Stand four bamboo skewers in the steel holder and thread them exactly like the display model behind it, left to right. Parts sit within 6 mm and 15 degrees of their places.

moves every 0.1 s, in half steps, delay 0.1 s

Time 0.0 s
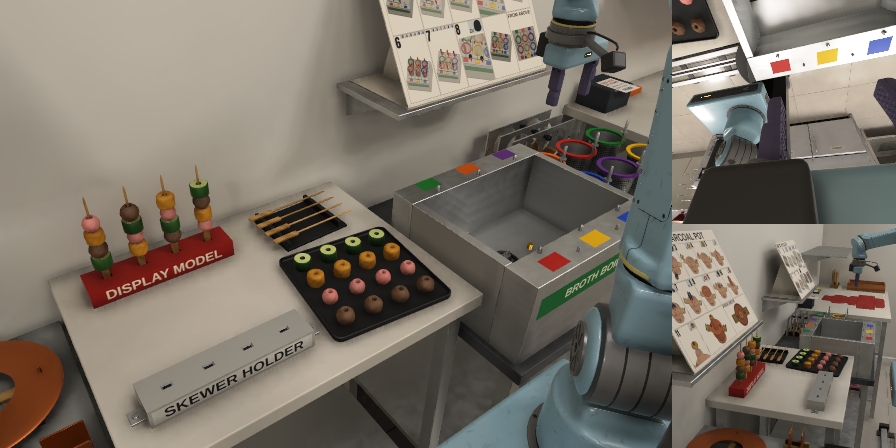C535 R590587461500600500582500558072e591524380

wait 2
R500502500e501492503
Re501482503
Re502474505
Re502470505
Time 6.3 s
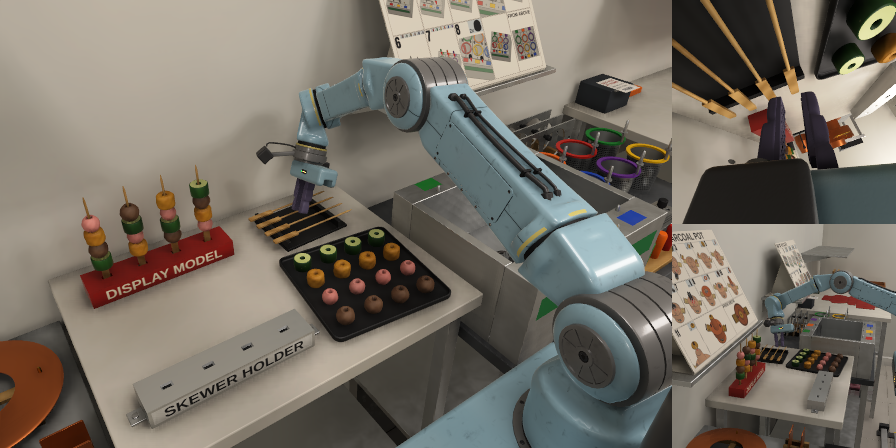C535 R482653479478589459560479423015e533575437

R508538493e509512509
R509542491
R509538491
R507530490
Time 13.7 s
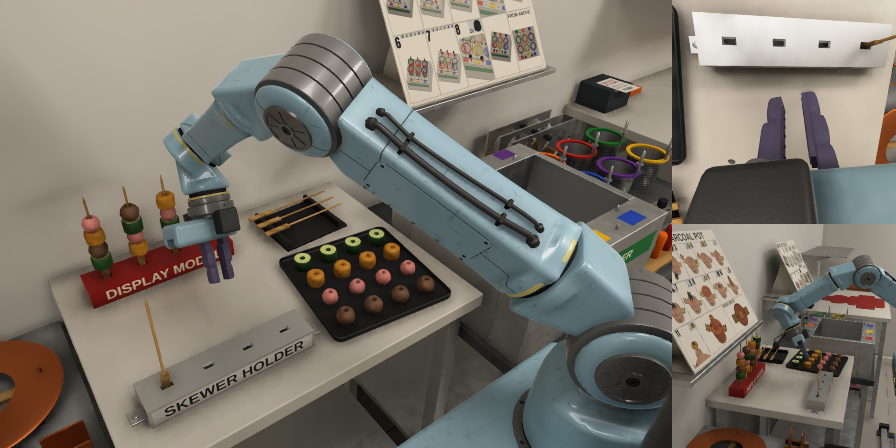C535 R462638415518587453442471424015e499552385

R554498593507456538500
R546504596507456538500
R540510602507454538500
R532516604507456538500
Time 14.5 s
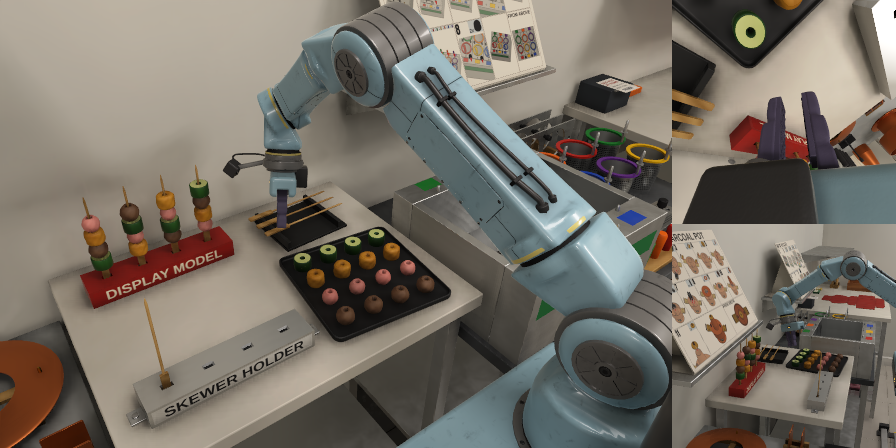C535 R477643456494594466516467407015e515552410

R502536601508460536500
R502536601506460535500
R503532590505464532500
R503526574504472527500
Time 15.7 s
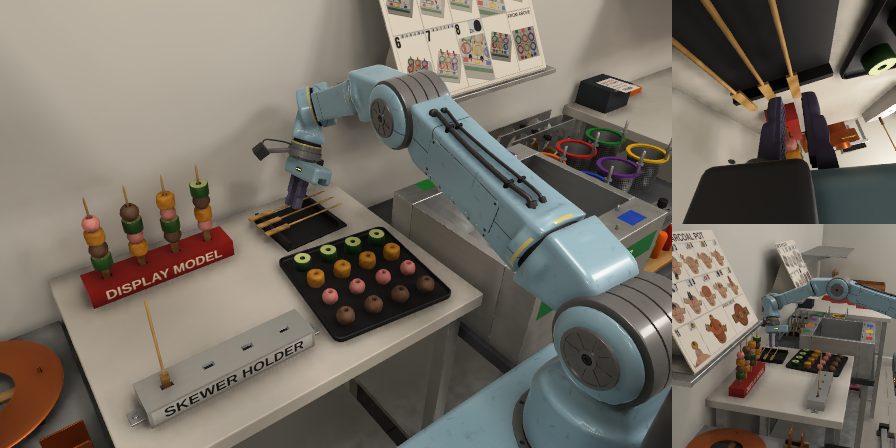C535 R478654486474590465561487422015e529580436

hold
hold
R498500499
hold
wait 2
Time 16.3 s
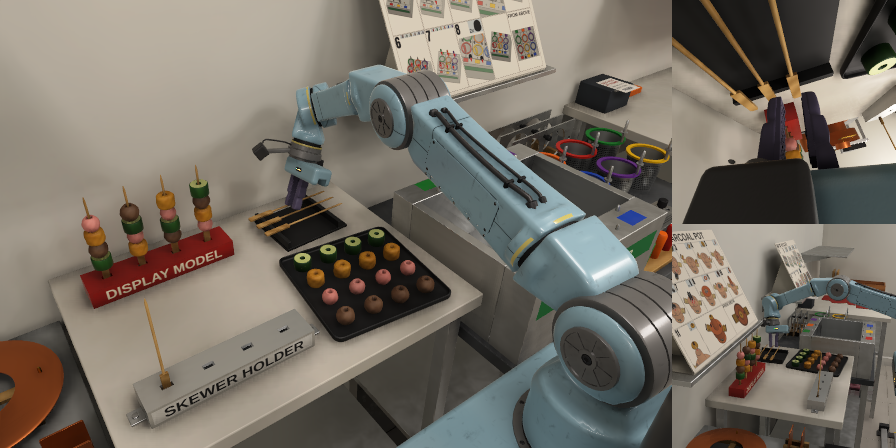C535 R478654485474590465561487422015e529580436

R503522495
R507542492
R508550489
R508540489
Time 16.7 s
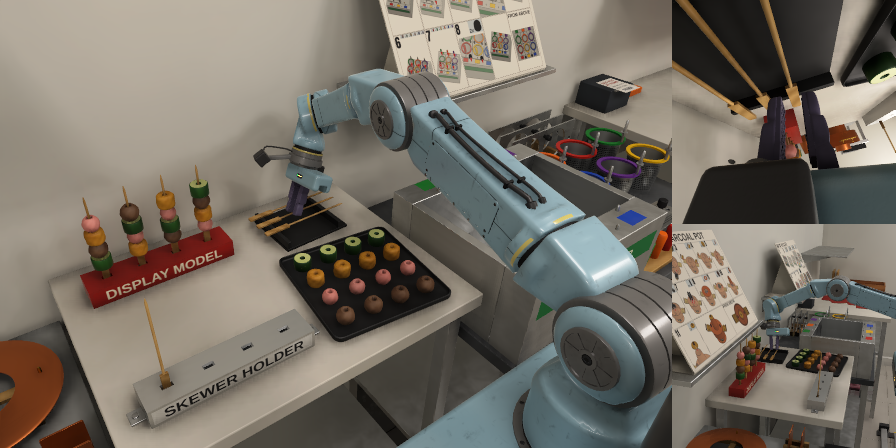C535 R478658484474590465561487422015e528581436

R505524491
R501510498
hold
hold
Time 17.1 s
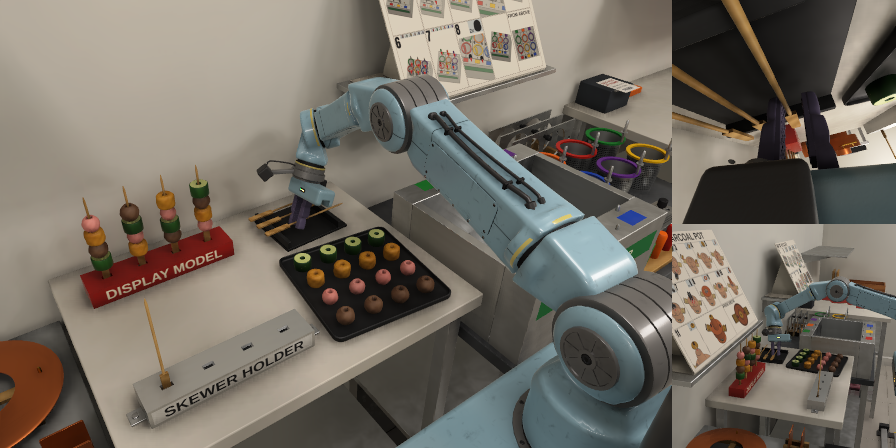C535 R479664483474590465561487422015e529582437

R500498500501502498485
hold
R500500500500500500500
hold
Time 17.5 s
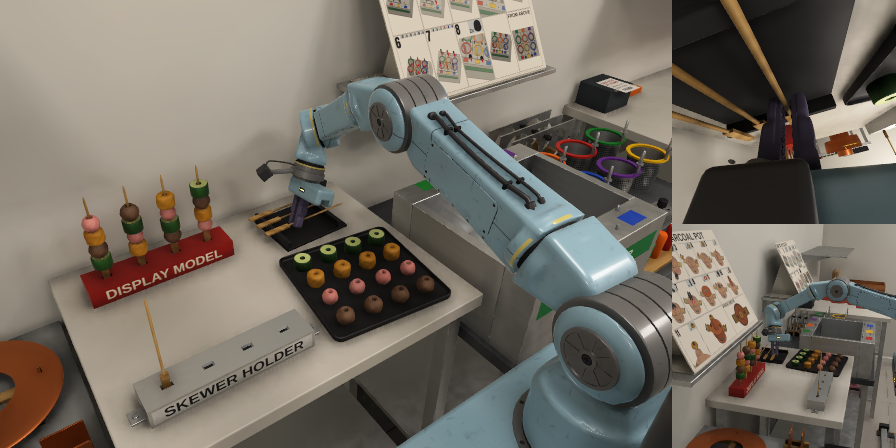C535 R479664483474590465560487421003e528582436

hold
hold
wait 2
R501478498
R500454491499502497500
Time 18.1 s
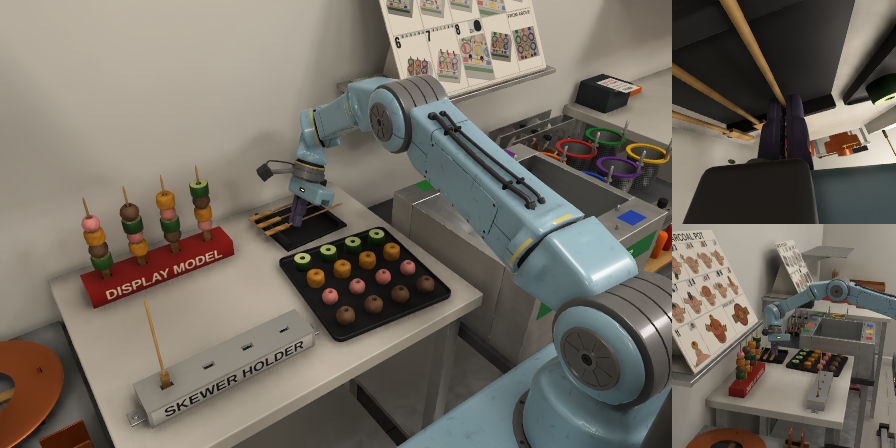C535 R479664483474590465561487422002e528582436

R498438470499512490500
R497442444497522480500
R496456418496532470500
R498472403495538463500e461422429
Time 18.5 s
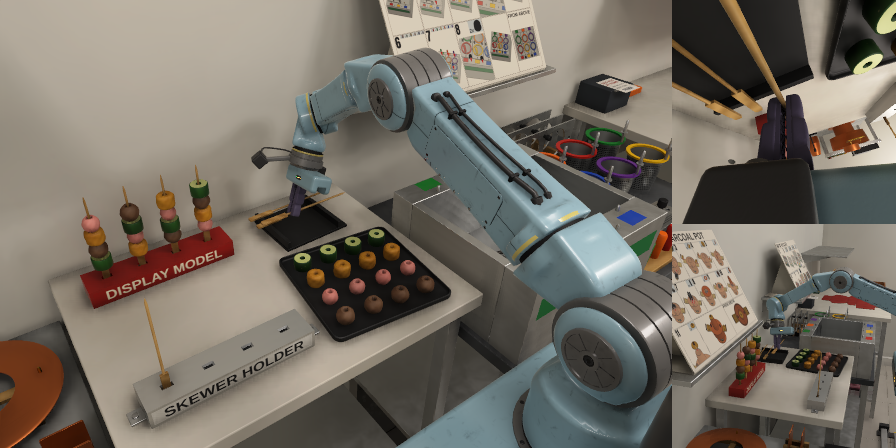C535 R479652475479592467549481415002e524564426

R497480396494540460500e458434423
R498482394494542460500
R494482394495544459500
R488480396494546456500
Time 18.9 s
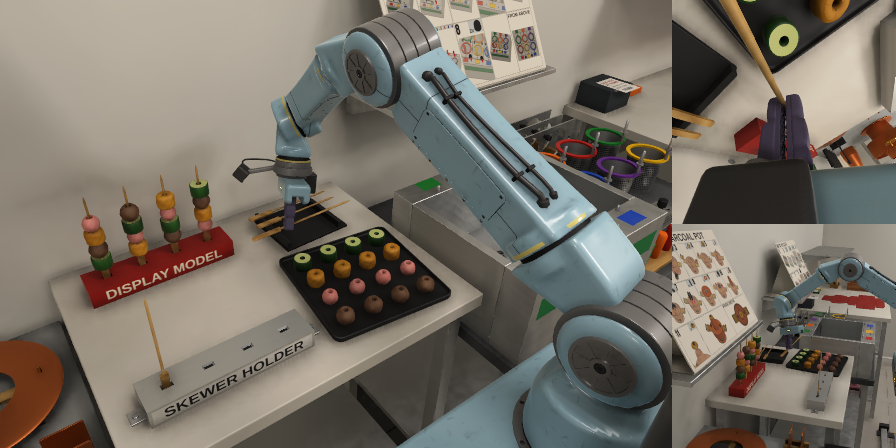C535 R479647452495594467513468406002e515552409

R482482399493550455500
R477484403493550455500
R473486408494550453500
R471486416495550454500
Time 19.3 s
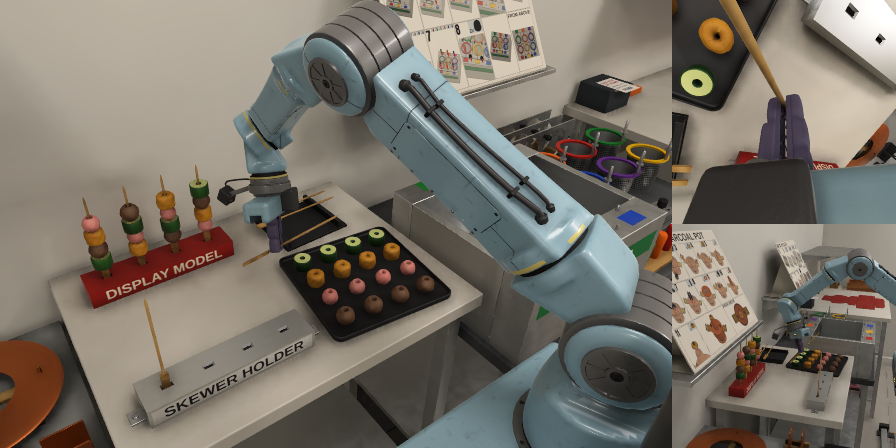C535 R474643431513591462468467411002e504550393

R464488419494550453500
R461488424493550455500
R458490427494550456500
R458490431494548456500
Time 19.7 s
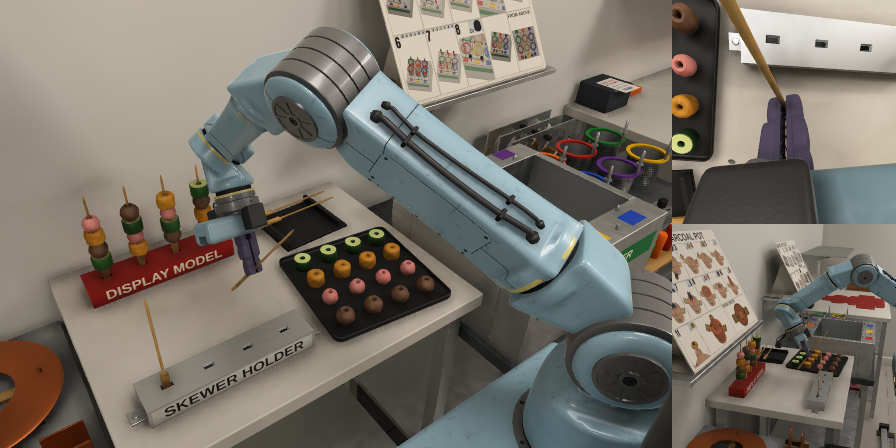C535 R467640413526583450429482432002e495556384

R463492446495540463500
R473494462495528475500
R486496479498516487500
R495500493
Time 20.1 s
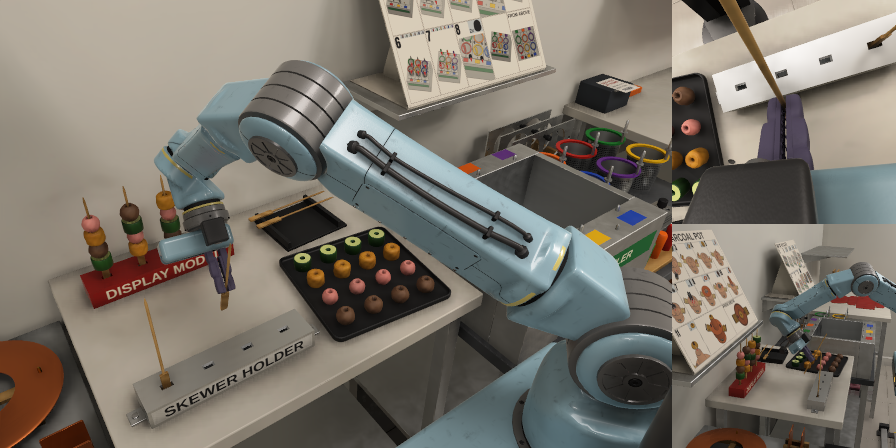C535 R460639403531575441412499453002e492560381

hold
hold
R497500489493498496500
R495500477484498491500
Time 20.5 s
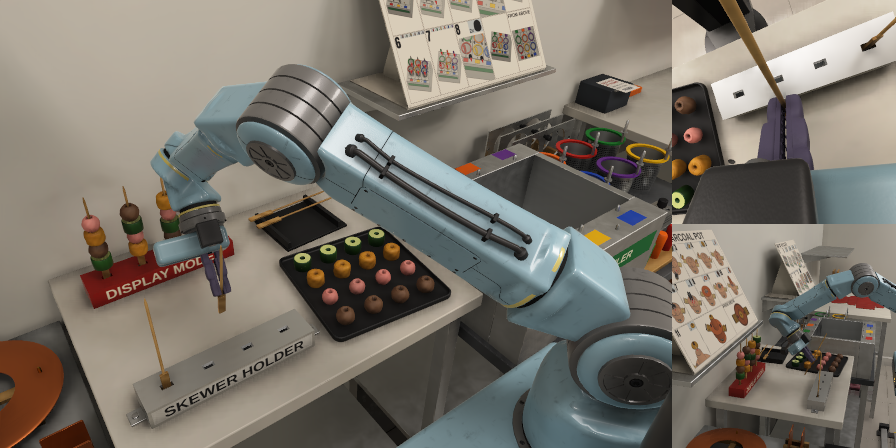C535 R459639401531572439411500455002e491561381

R491500461476498489500
R489496453471500487500
R487496448467500485500
R487500452467498485500
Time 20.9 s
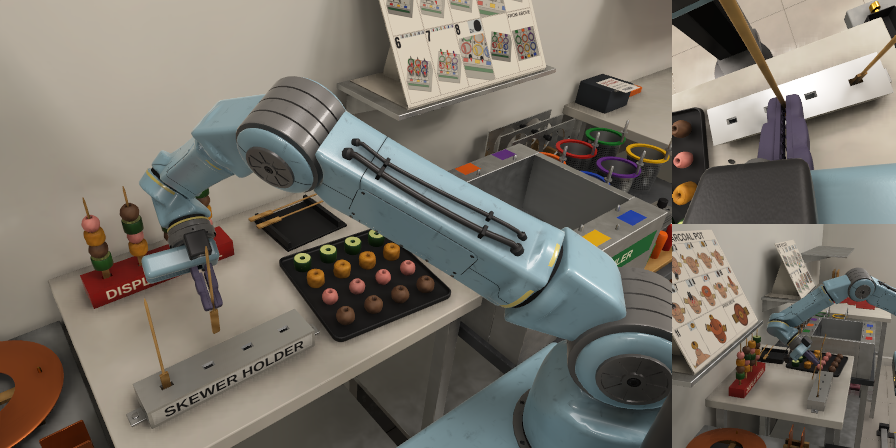C535 R457639392538555426411500454002e490567385

R489506462474498488500
R492516473484500491500
R498520487491500495500
R499522497
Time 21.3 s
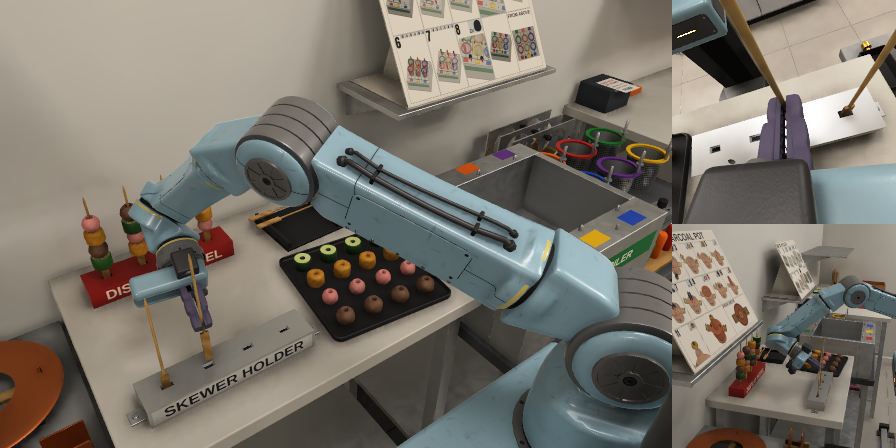C535 R455641386542542420412500453002e489572387

R500526500
R501530498
R500532500
R499530502
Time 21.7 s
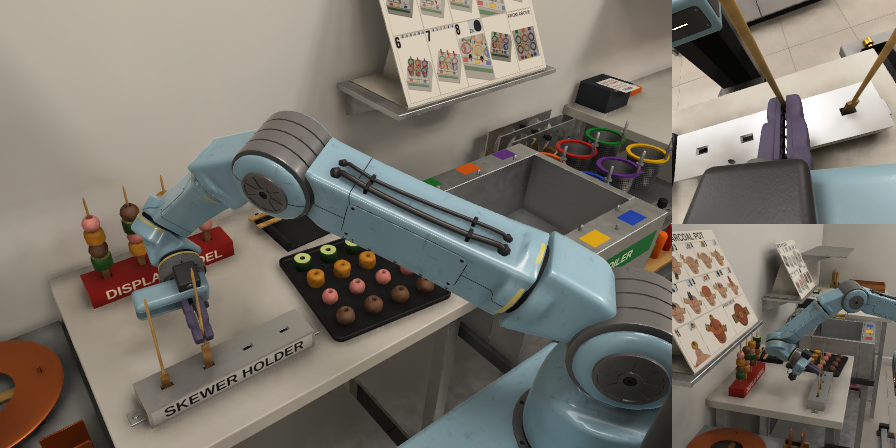C535 R455648385542541419412499453002e487578388

R500518500
R502506501
hold
hold
R502500501501500498510
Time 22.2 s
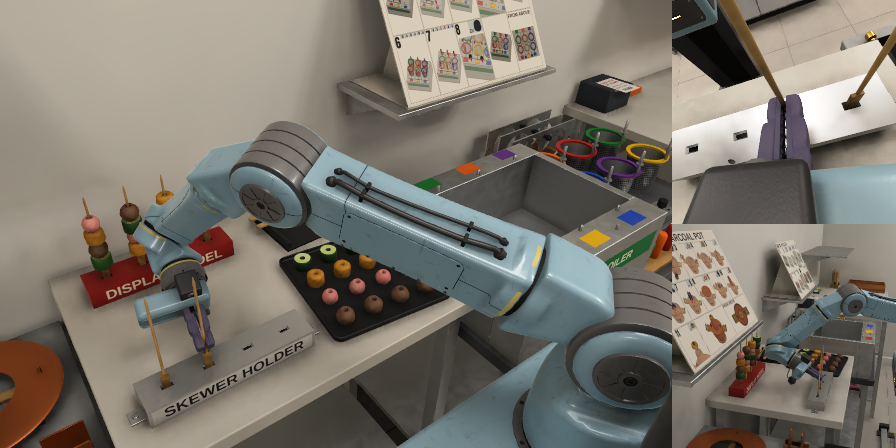C535 R455650385542541419412499453002e487580388

R502500501501500498509
R500500500
hold
R499496506505500503500
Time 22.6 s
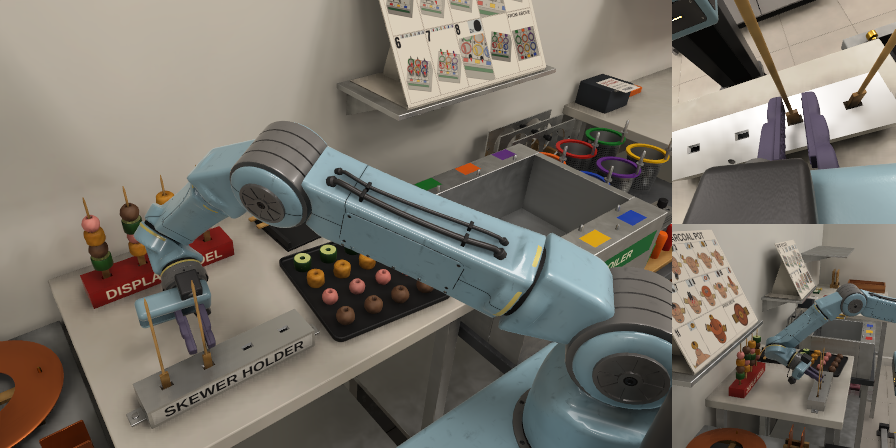C535 R455650386542541420412500453015e487580388

R497490519514500508500
R493482535529500518500
R490474552545498527500
R500474566544488535500
